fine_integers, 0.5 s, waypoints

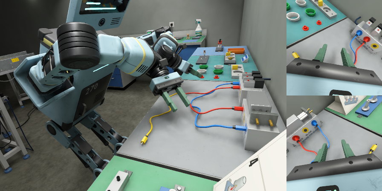R 591 -166 90, 63 -50 -60, -62 -78 -1, 46. L 597 182 89, 65 48 -59, 61 -79 3, 46. Base. Camera 708 -688 374, -40 82 -41, 91 39 -11
59104,-16633,9022,24301,-8501,12247,4582,59705,18236,8890,-24366,-8456,-12576,4609,0,0,0

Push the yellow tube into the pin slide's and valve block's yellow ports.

49586,-23784,6523,20488,-13335,10059,4582,50256,23384,6313,-20759,-13443,-10325,4609,-16,-4,-1
